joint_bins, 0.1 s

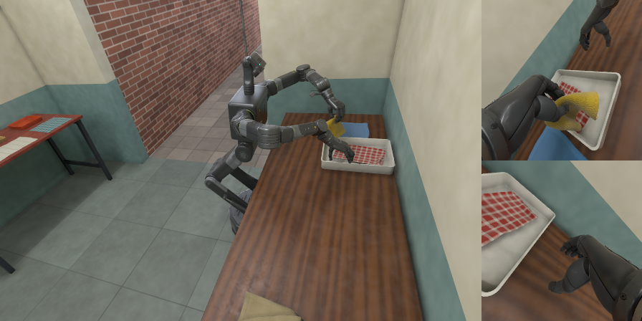R joints 117 50 -119 109 61 -55 71, 547 -216 143, 6 0 -100, 100 3 6, 74, tips 15 2 124, 21 91 125, 4 91 125, -12 92 121, -27 93 108. L joints 105 44 -92 110 78 -51 33, 507 64 213, 9 -12 -99, -75 64 -15, 6, tips 17 -39 124, 21 -60 125, 4 -59 125, -12 -53 122, -27 -56 109. Torso joints 252. Base. Camera 502 -1388 986, -33 75 -58, 94 31 -13

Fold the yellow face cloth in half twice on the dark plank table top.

125 118 129 121 130 127 132 205 128 127 128 128 129 128 128 128 128 128 130 128 128 128 128 130 133 127 135 122 121 142 0 128 128 128 128 128 128 128 128 128 128 128 128 128 128 128 128 128 128 128
